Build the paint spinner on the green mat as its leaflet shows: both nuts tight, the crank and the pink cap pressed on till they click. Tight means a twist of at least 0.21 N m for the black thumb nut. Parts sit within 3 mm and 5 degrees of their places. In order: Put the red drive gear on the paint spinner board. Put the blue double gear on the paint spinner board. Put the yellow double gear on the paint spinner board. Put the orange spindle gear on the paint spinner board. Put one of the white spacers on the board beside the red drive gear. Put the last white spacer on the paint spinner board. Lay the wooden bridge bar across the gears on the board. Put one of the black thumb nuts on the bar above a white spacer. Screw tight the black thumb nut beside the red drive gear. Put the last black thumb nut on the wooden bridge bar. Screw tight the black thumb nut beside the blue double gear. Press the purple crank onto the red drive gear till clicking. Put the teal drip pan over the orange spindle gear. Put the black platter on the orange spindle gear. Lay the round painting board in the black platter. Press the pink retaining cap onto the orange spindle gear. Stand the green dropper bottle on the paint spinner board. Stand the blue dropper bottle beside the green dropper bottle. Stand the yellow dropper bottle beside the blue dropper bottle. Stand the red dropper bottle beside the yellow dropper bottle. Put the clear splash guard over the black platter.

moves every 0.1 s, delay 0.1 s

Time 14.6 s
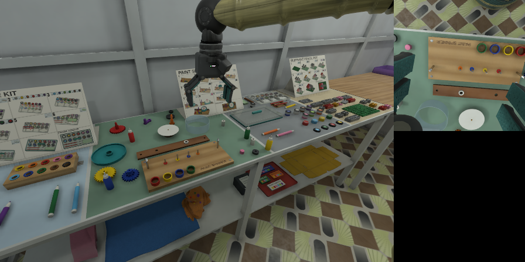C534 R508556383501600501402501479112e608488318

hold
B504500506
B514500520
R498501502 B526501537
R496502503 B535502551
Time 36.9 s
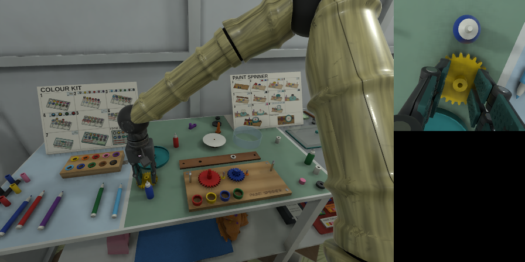C534 R453618361500600500402500482036e550493343

hold
hold
hold
hold
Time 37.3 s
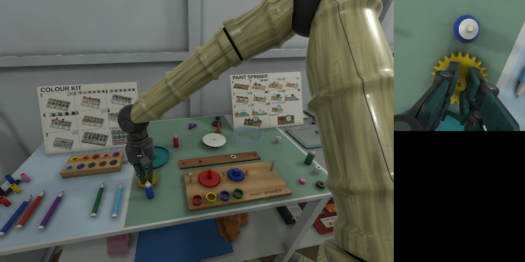C534 R453618361500600500402500482013e550493343

hold
R501486500e508497497
R505472500e517492492
R518463500e531488487
R532463500e542488484
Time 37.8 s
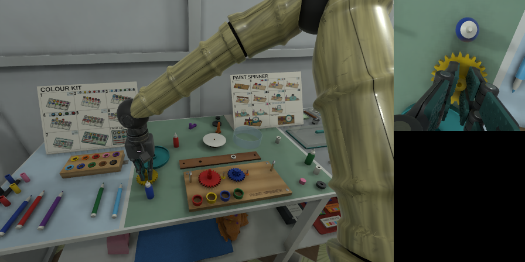C533 R455610361500600500402500482013e557489340

R543468501500501500500e551490483
R550477502e553494483
R553485502e554499484
R555490502e554503483
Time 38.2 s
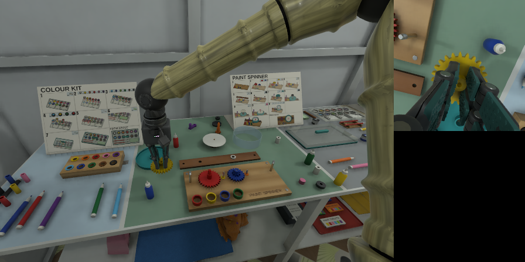C533 R474598362500600501401500483013e581487332

R556493502e554505482
R556495501e553508481
R556497501e553511480
R556499502e551514479
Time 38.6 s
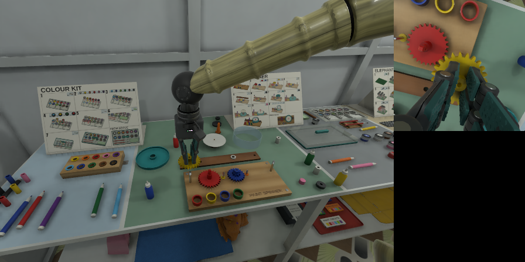C534 R498595362499600500402499483013e605491324

R554507502e548517481
R549516501e541520485
R534524501e526517494
R518527501e510511503
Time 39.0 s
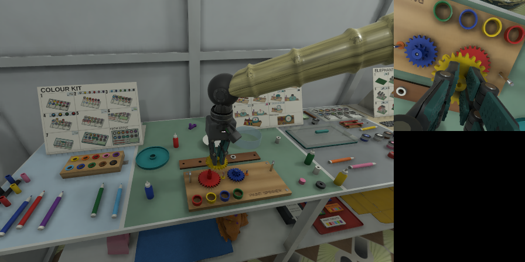C533 R517598363499600500402499483013e621497318

R506518500e501504505
R501506500
hold
hold
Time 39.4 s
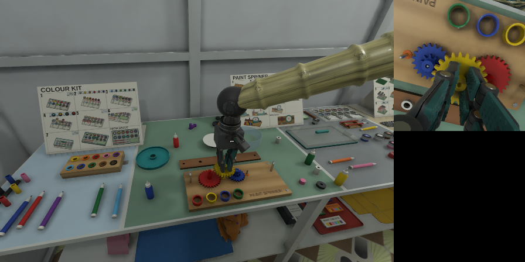C533 R522605363500600500402500483013e623500319

R500502500
R500504500
R500506500
R500506500
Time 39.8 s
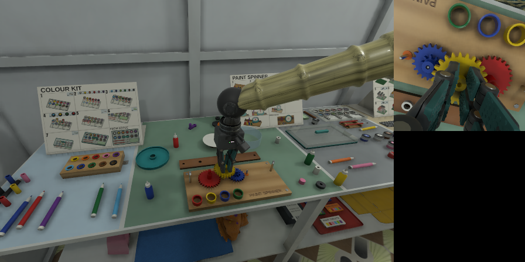C533 R523606363500600500402500483013e623500319

R500506499
R501506500
hold
R501501500
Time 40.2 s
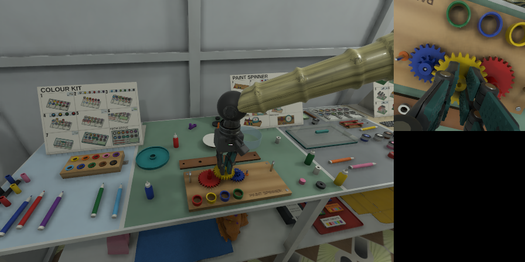C534 R522609363500600500401500483013e623501320

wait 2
R500503500
R501506500
R501507500
R501507500
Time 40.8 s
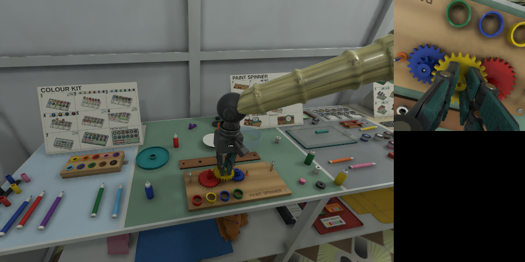C534 R522610363500600500401500483013e622501320

R501507500
R501506500e498502503
Re499502502
R501501500
